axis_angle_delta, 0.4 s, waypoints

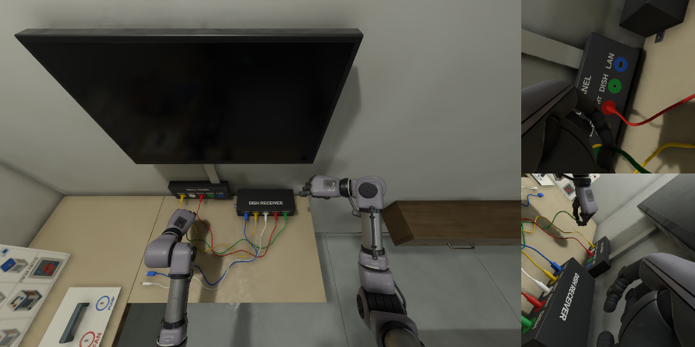R 558 -189 197, 31 27 -91, 8 95 30, 10, tips 16 29 108, 22 64 109, 5 43 74, -11 40 66, -27 38 60. L 489 313 96, 35 41 -84, -88 46 -14, 0, tips 13 -40 108, 21 -52 110, 5 -45 63, -12 -43 56, -28 -40 51. Base. Head 0 55. Camera 232 0 809, 57 0 -82, 0 -100 0

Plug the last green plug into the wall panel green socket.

right position: 0.0 0.0 0.0; gripper: 1.1; thumb: 0.0 0.0 0.0; index: 0.0 0.0 0.0; middle: 0.0 0.0 0.0; ring: 0.0 0.0 0.0; little: 0.0 0.0 -0.1
left position: 4.9 -5.4 -1.4; rotation: -0.20 0.09 -0.98 25.0; thumb: 0.4 -1.0 -0.5; index: -0.1 1.1 -0.8; middle: 0.0 0.0 0.0; ring: 0.0 0.0 0.0; little: 0.0 0.0 0.0
base: 0.0 0.0 0.0
